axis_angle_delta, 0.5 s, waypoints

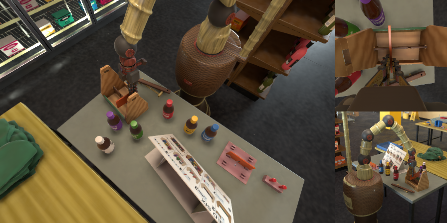R 527 -166 129, 9 0 -100, -14 -99 -1, 5. Base. Camera 795 222 812, -39 -22 -89, -60 79 6

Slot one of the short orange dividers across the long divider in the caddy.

position: -0.1 0.0 -2.5; rotation: 0.17 -0.15 0.97 0.4; gripper: 0.0
base: 0.0 -0.1 0.0
